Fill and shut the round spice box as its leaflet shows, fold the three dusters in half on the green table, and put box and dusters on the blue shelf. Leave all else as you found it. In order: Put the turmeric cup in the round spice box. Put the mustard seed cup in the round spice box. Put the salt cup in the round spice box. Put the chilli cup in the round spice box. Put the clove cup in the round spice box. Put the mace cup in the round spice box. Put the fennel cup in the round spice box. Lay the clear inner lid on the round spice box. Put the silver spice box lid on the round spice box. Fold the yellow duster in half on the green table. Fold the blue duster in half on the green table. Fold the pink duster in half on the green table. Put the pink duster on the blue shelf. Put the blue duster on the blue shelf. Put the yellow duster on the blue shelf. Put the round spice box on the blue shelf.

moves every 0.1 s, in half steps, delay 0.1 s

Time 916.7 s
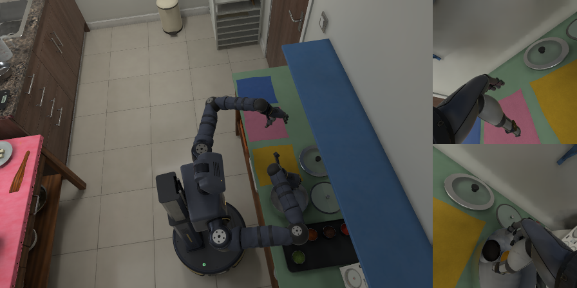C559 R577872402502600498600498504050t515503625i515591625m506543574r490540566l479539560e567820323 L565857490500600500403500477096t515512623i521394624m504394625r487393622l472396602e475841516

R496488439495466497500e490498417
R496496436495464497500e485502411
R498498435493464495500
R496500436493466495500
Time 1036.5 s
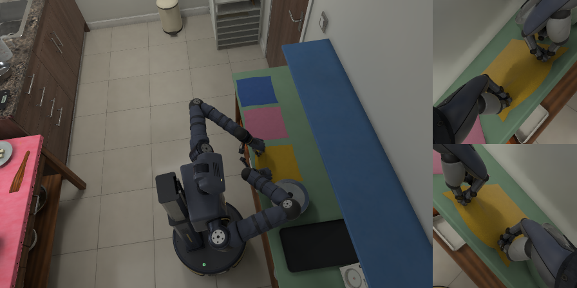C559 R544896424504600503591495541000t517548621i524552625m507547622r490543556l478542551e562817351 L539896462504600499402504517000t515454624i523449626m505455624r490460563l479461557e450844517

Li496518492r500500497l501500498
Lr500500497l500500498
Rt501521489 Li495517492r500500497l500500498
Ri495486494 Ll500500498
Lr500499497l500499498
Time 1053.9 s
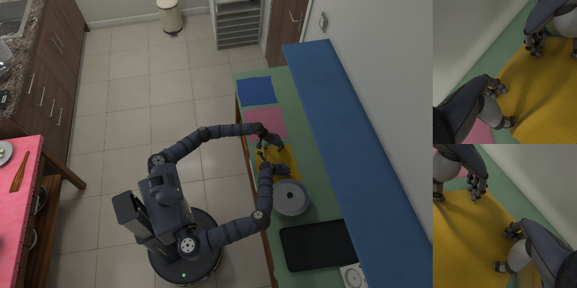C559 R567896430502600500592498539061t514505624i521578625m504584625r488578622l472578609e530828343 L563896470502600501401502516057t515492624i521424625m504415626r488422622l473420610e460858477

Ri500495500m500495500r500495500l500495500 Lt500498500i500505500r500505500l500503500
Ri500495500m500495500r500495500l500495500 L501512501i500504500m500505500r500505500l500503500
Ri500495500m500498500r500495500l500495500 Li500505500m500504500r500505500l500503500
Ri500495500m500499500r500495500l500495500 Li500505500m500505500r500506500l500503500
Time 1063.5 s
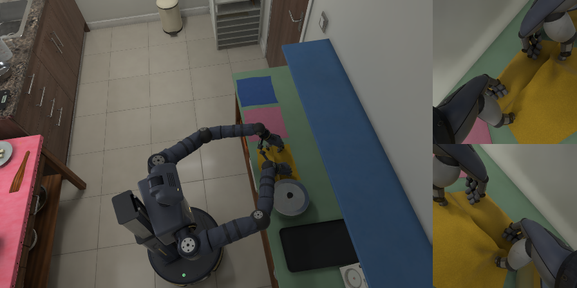C559 R570896431500600500592500539043t514516625i521574626m504574625r488572621l472578610e530831344 L564896469501600500401501516042t514485625i521428625m504428625r487427622l472422610e462858475

Ri500494500m500495500r500495500l500497500 Lt501494500i500505500m500505500r500506500l500503500
R503512500t501506500i500493500m500495500r500495500l500496500 L501514501500500500500i500505500m500505500r500506500l500503500
Rm500495500r500495500 Lt501493500i500505500m500505500r500506500l500503500
R503512500t500502500i500497499m500495500r500495500l501496500 L503512500t501493500i500505500m500505500r500506500l500504500
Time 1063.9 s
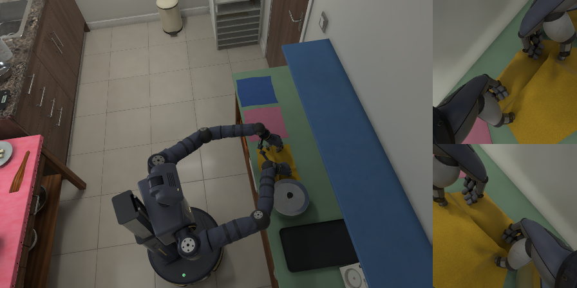C559 R570896431501600501592499539038t515517625i522571626m504567625r488566622l472573610e530831344 L564896469500600501401500516035t514484625i521434625m504434625r487435622l472426610e462858475

Rm500495500r500495500l501495500 Lt501497499i500505500m500505500r500506500l500504500
Rm500495500r500495500l500495500 Li500506500m500505500r500506500l500504500
Rm500495500r500495500l500495500 Li500507500m500505500r500506500l500505500
Rm500494500r500495500l500494500 Li500507500m500505500r500506500l500505500
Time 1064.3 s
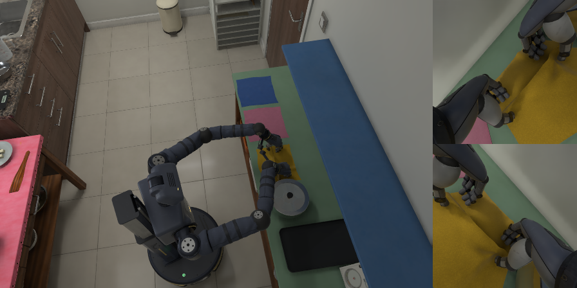C559 R570896431500600501592499539035t515516625i521569625m504563626r488560622l472567610e530831344 L564896469501600500401501516027t515482624i521438626m504440625r487443622l472432610e462858475

Rm500497499r500495500l500494500 L499514501i500502499m500505500r500506500l500506500
Rt501516497i499494499m500496498r500502500 Lm500505500r500506499l500506500
Rt502528493i499488497m500494497r500503500 Lm500505500r500506499l500506500
Rt504536489i499484495m500493497 Lm500505500r500505500l501506500
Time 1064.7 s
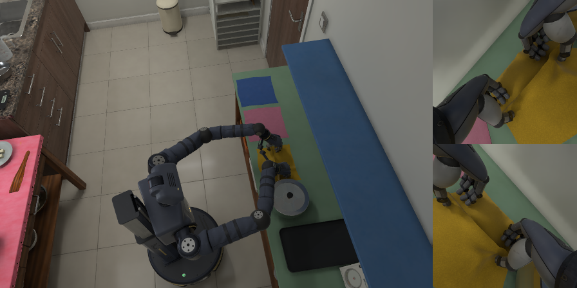C559 R570896431500600500592500539011t515532622i521560623m504557623r488559622l472561610e530831344 L564896469502600500401502516023t515481624i521440625m504446626r487451621l472440610e462859475

Rt503529490i500488496m500493497r500499500l500498500 Lt500493500i500503499m500502499r500498500l501507500
Rt502514495i500492498m500494499r500497500l500497500 Lt501480496i500509497m500505497
R500508500t501513496i500492498m500494499r500496500l500496500 Lt503469492i499515495m500508496r500498500l500504499
Rt501514495i499490497m500492498r500496500l500496500 Lt503470490i499514495m500510496r500501500l500503499
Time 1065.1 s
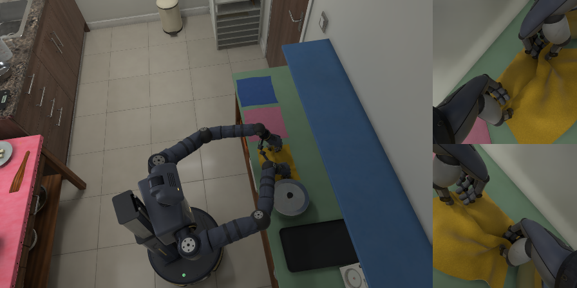C559 R570896431501600500592499539000t517542620i521557623m504555624r488557622l472558610e530831344 L564896469501600500401501516002t516466622i520448623m504450624r487449621l473446609e462859475

Rt501516494i499488497m501491498r500496500l500496500 Lt502478492i500511496m501508497r500503500l500503500
R501512499i500487496m501490497r500496500l500496499 Lt502479492i500512496m501508498r500504500l500504500
Rt502517493m501490497r500497500 L501510501t502479491i499513495m501509497
Rt502519492i499486495m500489497r500497500l501497500 Lt501482493i499511496m500510497
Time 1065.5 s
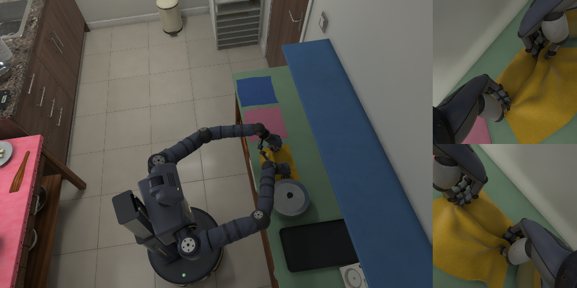C559 R570896431501600501592499539000t517541621i522557624m504554625r488552622l472553609e530831344 L564896469501600500401501516000t517458620i520450623m504453624r487453622l472451609e462859475

Rm500489496 L499512501t501483493i499514495
Rt501520491i499485494r500498500l500498500 Lt502482492i499515494
R499514499499500501500t502521491i500484494m501488495r500498500l500498500 Lt502483492i495516493
Rr500498500l500498500 Lt502482492
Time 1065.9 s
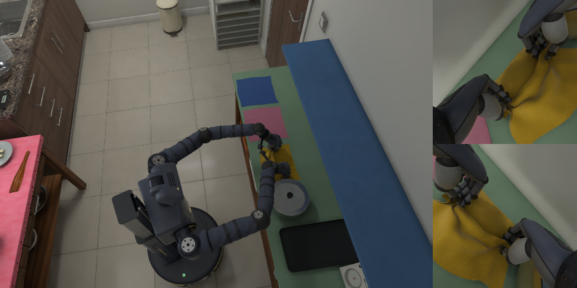C559 R570896431501600501592499539000t516541621i521556625m503553626r488549622l472551609e530831344 L564896468501600500401501516000t516456620i520450625m503457624r487453622l472451609e462859475

Rt502522490r500498500 Li499517493
Rt502523490i499483493m503488495l500498500
Rl500499500 Lt503482491i497517492
Lt503481491
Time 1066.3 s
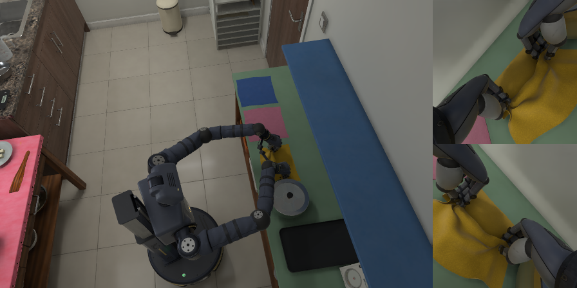C559 R570896431502600501592498539000t518541622i523556626m503552626r488548622l472549609e530831344 L564896468501600500401501516000t515456621i521451625m503457624r487453622l472451609e462859476

Rt501524489i497482493m502487494
hold
hold
Ri499481492
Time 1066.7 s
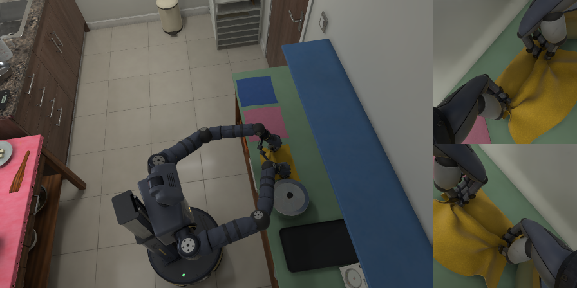C559 R570896431502600500592498539000t518540622i519557626m508550626r488547622l472549609e530831344 L564896468501600500401501516000t515456621i521451625m503457624r487453622l472451609e462859476

R499516501
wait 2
R499512501 L501510504
R499506501 L501504504
R499500501 L503500503i498518492
R499494501 L501494501
R497488500 L500486500
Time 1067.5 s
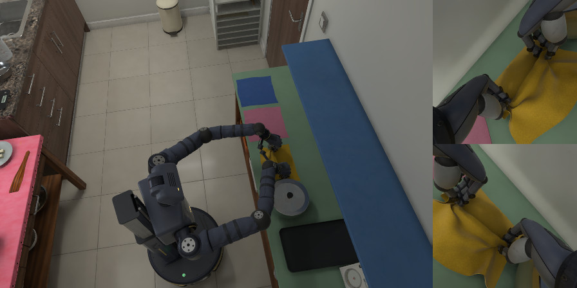C559 R570895431501600500592499539000t518540623i519556626m508550626r488547622l472549609e530830343 L564896469501600500401501516000t515456621i521450625m503457624r487453622l472451609e462858476

R500484500 L500480500t503480491
R500480500 L500478500
R500478500 L500480500t503480490
L499488501i497519491
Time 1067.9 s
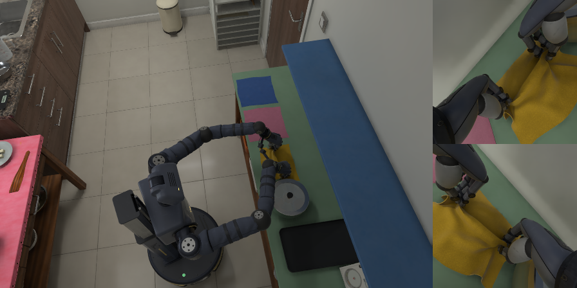C559 R570892431501600500592499539000t518540623i519555626m508550626r488547622l472549609e530828343 L564892469501600500401501516000t515455621i522451625m503457624r487453622l472451609e462856476

R500496500 L500496500
hold
hold
hold
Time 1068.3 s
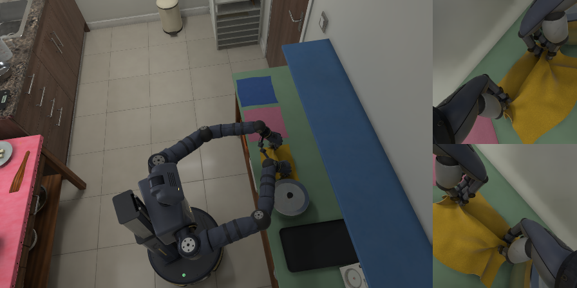C559 R570890431501600500592499539000t518540623i519555626m508550626r488547622l472549609e530828343 L564891469501600500401501516000t515455621i522451625m503457624r487453622l472451609e462856476

hold
R500494500 L499494499
R499490499 L499488499
R499482499500500497500 L499482501500500497500
R497476500 L497476500
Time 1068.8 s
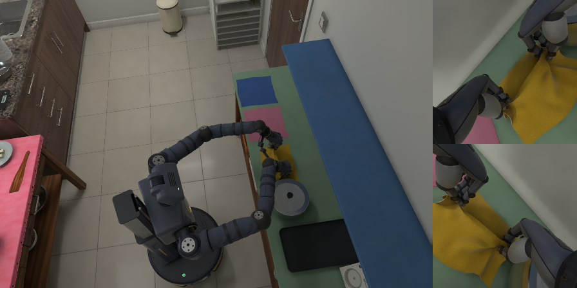C559 R570888431501600500592499539000t518540623i519555626m508550626r488547622l472549609e530827342 L564889469501600500401501516000t515455621i522451625m503457624r487453622l472451609e462855476

R496468498500500494500 L497470500502500496500
R496466498500500494500 L497466500500498494500
R496464498500500494500e496476496 L496464501500498494500
R496464498e495472497 L496464501500500494500
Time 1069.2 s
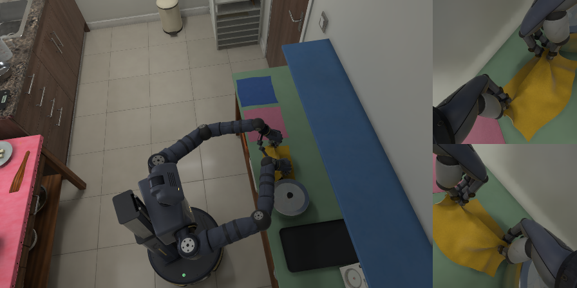C559 R569881431505600501592495539000t518540623i519555626m508550626r488547622l472549609e529823341 L564882469505600501401505515000t515455621i522451625m503457624r487453622l472451609e461853478

R497464497502500496500 L497464500
R499464499500500494500 L499462499500500497500
R496464498500500494500 L499462499500500494500
R496464498500500494500 L497464503500500494500
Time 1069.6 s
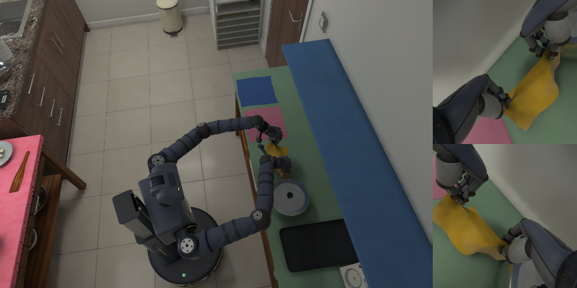C559 R569873430509600501592491539000t518540623i519555626m508550626r488547622l472549609e528818340 L563874469508600501401508515000t515455621i522451625m503457624r487453622l472451609e460851479

R496464498502500496500 L497464503500500494500
R496464498502500496500 L497464500500500494500
R497468497 L497470500502500496500
R499474499500500497500 L497474500500500497500
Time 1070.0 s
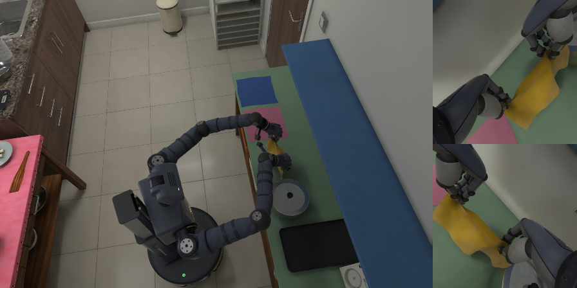C559 R568866430512599502591488539000t518540623i519555626m508550626r488547622l472549609e528815339 L563866469512599502402512515000t515455621i522451625m503457624r487453622l472451609e459848480

R500480500499500496500 L499480499500500497500
R499486501 L499486499
L500492500
R499498499
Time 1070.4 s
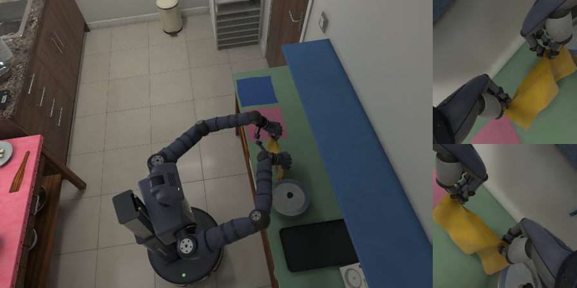C559 R568863430514599501591487539000t518540623i519555626m508550626r488547622l472549609e527813339 L563863469514599502402513515000t515455621i522451625m503457624r487453622l472451609e459847480

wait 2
R500500500
hold
R499504501501500499500 L499504499500500497500
R497508500502500496500 L496508498
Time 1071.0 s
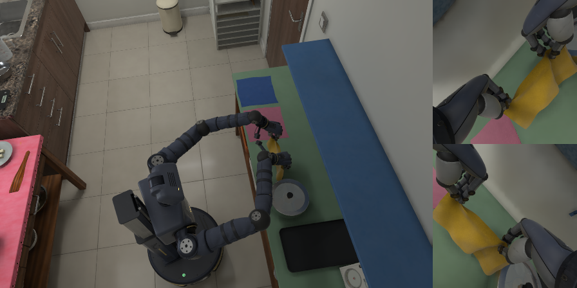C559 R568863430514599501591487539000t518540623i519555626m508550626r488547622l472549609e527813339 L563863469514599502402513515000t515455621i522451625m503457624r487453622l472451609e459847481

R493512498500500494500e500496497 L493514501500500494500e482510516
R490516498500500492500e499496496 L492518500500500492500
R487522498502500490500e500500497 L486524499501500489500
R485526498502500487500 L482528498502500487500
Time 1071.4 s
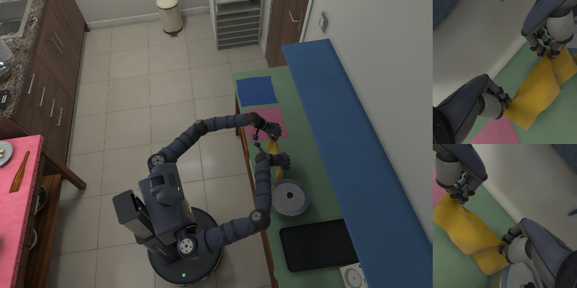C559 R567866430519598502590482539000t518540623i519555626m508550626r488547622l472549609e527813338 L561866469519598502403518515000t515455621i522451625m503457624r487453622l472451609e454851484

R482526498501500486500 L479528497502500487500
R479524497501500486500 L475526496501500486500
R476524497502500487500 L473524497501500486500
R475522499502500487500 L470522497502500487500
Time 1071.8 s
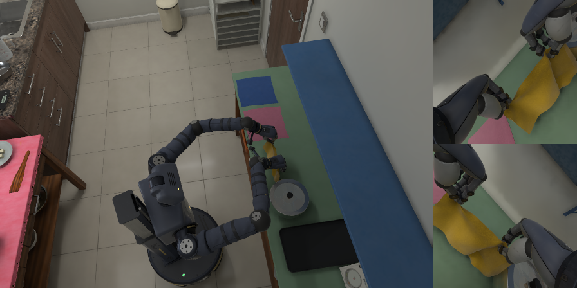C559 R563871429529596503588472539000t518540623i519555626m508550626r488547622l472549609e527814338 L557872469529596504405528515000t515455621i522451625m503457624r487453622l472451609e445858489

R473520497501500486500 L470520497502500487500
R475520496501500486500 L470520497501500486500
R473520497502500487500 L470520497501500486500
R473520497502500487500e496502514 L471520494502502487500
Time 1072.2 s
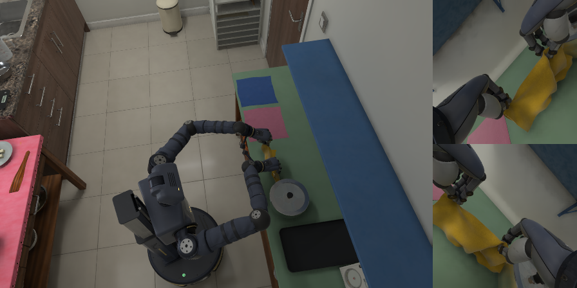C559 R558876429538592505584463539000t518540623i519555626m508550626r488547622l472549609e527815340 L551876468539592505409538516000t515455621i522451625m503457624r487453622l472451609e435864492

R473520494501500486500m497488494e495500518 L471520494502502487500
R473518497501500486500 L470520497502500487500
R473520497502500487500t501525488e502520514 L470522497501500486500
R473520497502500487500i501483492e507534510 L470522497501500486500
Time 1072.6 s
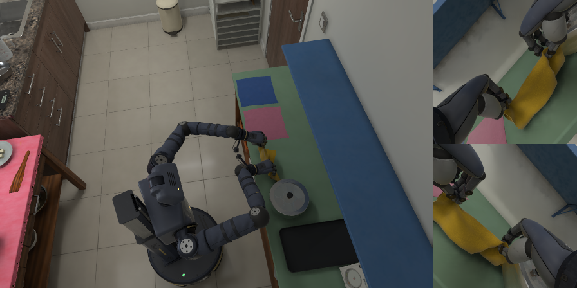C559 R552880428548588506580454538000t518540623i519555625m507550627r488547622l472549609e527817343 L545880467548588506413546517000t515455621i522451625m503457624r487453622l472451609e426869494

R475522496501500486500e505534512 L472520496502500487500
R473520497501500486500e499524520 L472520496502500487500
R473520497504500486500t500525488e494516524 L469520495501500486500
R473522497502500487500e496524522 L469522495501500486500
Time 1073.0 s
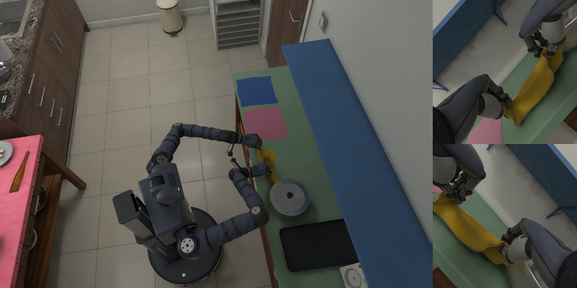C559 R546885427557581508574444537000t519541623i521555626m507550627r488547622l472549609e527823347 L538885466558581507419556517000t515455621i522451625m503457624r487453622l472451609e416873494

R475520496501500486500e502538514 L470522497502500487500
R475520496501500486500e501538516 L473522497502500487500
R473522497501500486500 L472522496502500487500
R473520497502500485500 L470522497502500487500
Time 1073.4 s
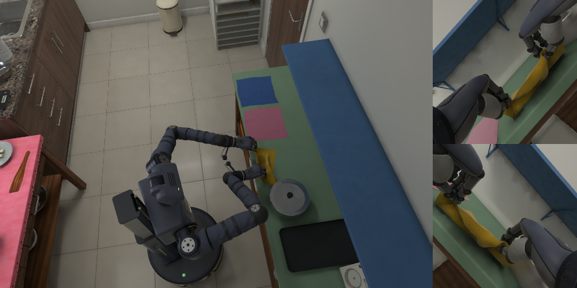C559 R542888427564576508569438537000t519541623i521555626m507550627r488547622l472549609e527830351 L533889466564576508424563518000t515455621i522451625m503457624r487453622l472451609e407879492

R473520497502500487500 L470520497501500486500
R475520496502500487500 L472520496501500486500
R478520496502502487500 L475520496502500487500
R479516497501502489500 L479518497502500490500
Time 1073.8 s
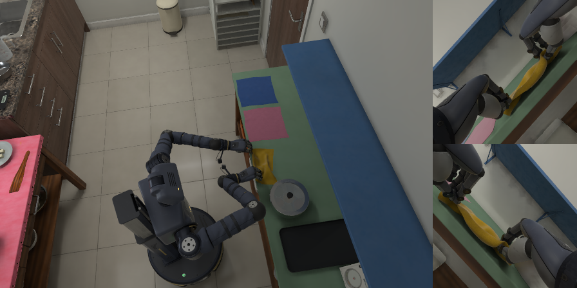C559 R536892426572569510562430536000t519541623i521555626m507550627r488547622l472549609e524835357 L527893465572569509431570519000t515455621i522451625m503457624r487453622l472451609e398886488

R485514498500500492500e497528508 L482514498500500492500
R490510498502500493500e500530500 L487510498502500493500e481518485
R495506497e501520499 L495506497
hold
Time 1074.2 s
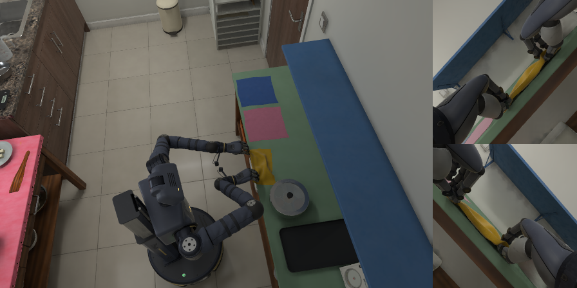C559 R533895426576564510558426535000t519541623i521555626m507550627r488547622l472549609e524840358 L524895465576564510435574520000t515455621i522451625m503457624r487453622l472451609e394890484

hold
hold
R499496501499500501500 L499496501499500501500
R497490500498500504500 L497488500498500504500
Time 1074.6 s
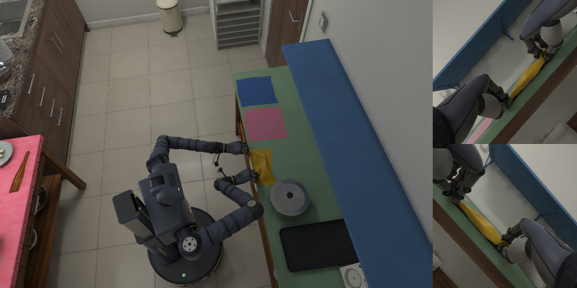C559 R533895426576565509558427535000t519541623i521555626m507550627r488547622l472549609e524840358 L523896465576565509435573519000t515455621i522451625m503457624r487453622l472451609e394890485

R494484500500500506500 L499480499500500506500
R494482500500500508500 L499474499500500508500
R494478500499500511500 L497468500499500511500
R494474500498500513500 L496464501498500513500
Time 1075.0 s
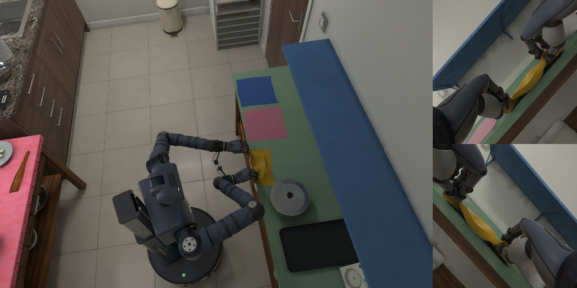C559 R532891426572569509563431535000t519541623i521555626m507550627r488547622l472549609e525837356 L523891465572569509430569519000t515455621i522451625m503457624r487453622l472451609e396883490

R492472500498500513500 L496464498499500514500
R493472501498500513500 L496464498499500514500
R493472501498500513500e505478488 L496462498496500514500
R492472500499500511500e505478488 L496462501496500514500
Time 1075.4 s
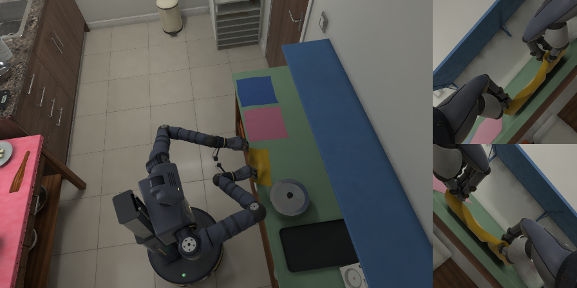C559 R530885426564576508569438537000t519541623i521555626m507550627r488547622l472549609e526833353 L522883464564576508424562518000t515455621i522451625m503457624r487453622l472451609e399873495

R492472500499500511500e503480489 L496462501499500514500
R494472500498500513500 L496462498499500514500
R493472501498500513500 L496462498498500513500
R492474500499500514500 L497462500498500513500
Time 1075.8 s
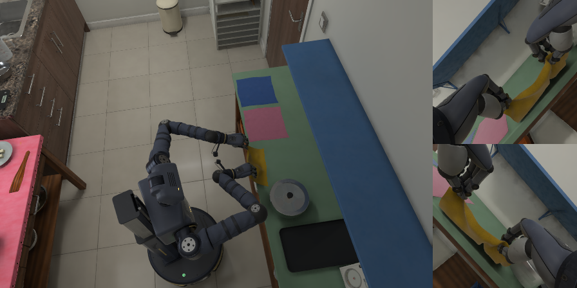C559 R528880426557582507574445537000t519541623i521555626m507550627r488547622l472549609e527830351 L521875464556583507418554517000t515455621i522451625m503457624r487453622l472451609e402866498

R492472500499500514500 L497464500499500514500
R494472500498500513500 L496464498499500514500
R494474500498500513500 L496462498498500513500
R493474501498500513500 L497462500498500513500
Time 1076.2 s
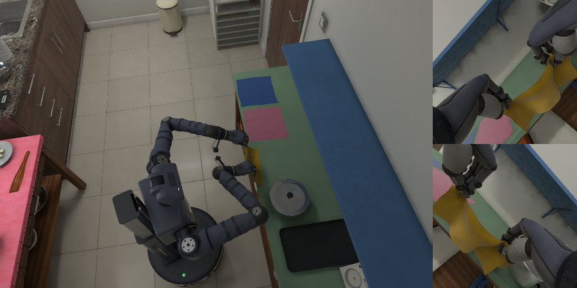C559 R526874426549587506580453538000t519541623i521555626m507550627r488547622l472549609e528828348 L519867464547588506413546516000t515455621i522451625m503457624r487453622l472451609e407861499

R493472501498500513500e500482492 L497462500498500513500
R492472500498500513500 L496464498498502515500
R492472500498500513500 L496464498499500514500
R492476500498500513500 L497466500498500513500
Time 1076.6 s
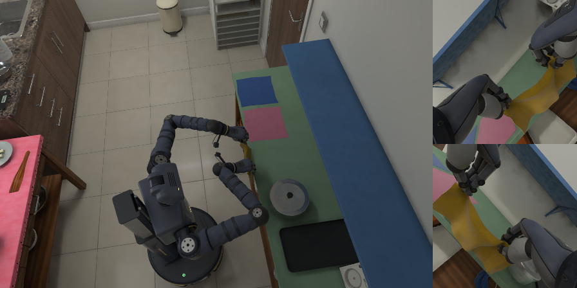C559 R524868426540591505584461538000t519541623i521555625m507550627r488547622l472549609e528824346 L518860464538592505408537516000t515455621i522451625m503457624r487453622l472451609e413857500

R493486501500500508500 L500486500498500510500
R494498500501500507500 L501508501498500507500
R497512500500500508500 L507524502498500507500
R501522501498500510500 L510530502500500508500
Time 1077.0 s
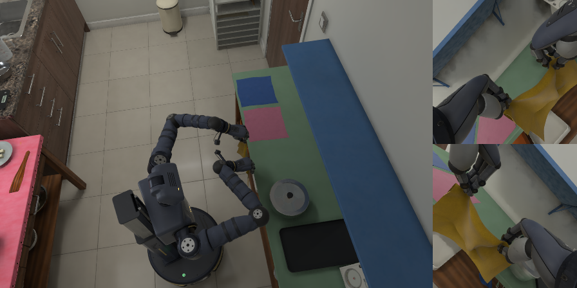C559 R523868426534594504586467539000t519541623i521555625m507550627r488547622l472549609e528825346 L518860464532595504406531516000t515455621i522451625m503457624r487453622l472451609e416856499

R507526502498500510500 L514532501500500508500
R511526501500500508500 L517530504500500508500
R511524501500500508500 L522528504500500508500e523500496
R514522504500500508500 L528522504500500508500
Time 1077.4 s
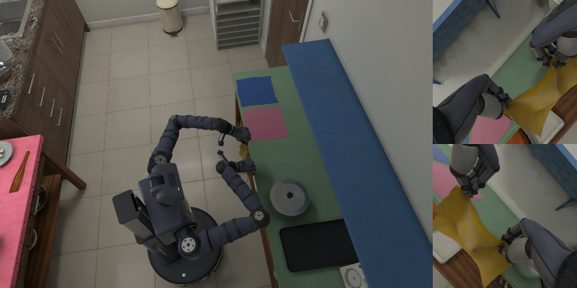C559 R524873426527596503588473539000t519540623i521555625m507549627r488547622l472549609e529829344 L522867465525597503404525516000t515455621i522451625m503457624r487453622l472451609e420857498

R518520502498500510500e505510490 L529518506500500508500
R521518503498500510500e505504488 L531516505500500508500
R522516504500500508500 L532514506500500508500
R524514506501500510500 L532514506500500508500
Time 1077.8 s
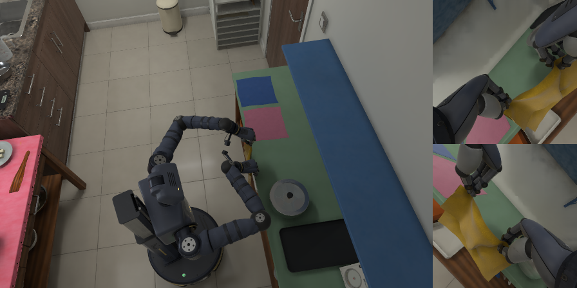C559 R528877427521598502590480539000t519540623i521555625m507549627r488547622l472549609e530831342 L528871466519598502403518516000t515455621i522451625m503457624r487453622l472451609e427858497

R525512504501500510500 L532516506500500508500
R525512504500500508500 L534516505500498508500
R525512504498500510500 L532514506500498508500
R525512504498500510500 L532514506500500508500
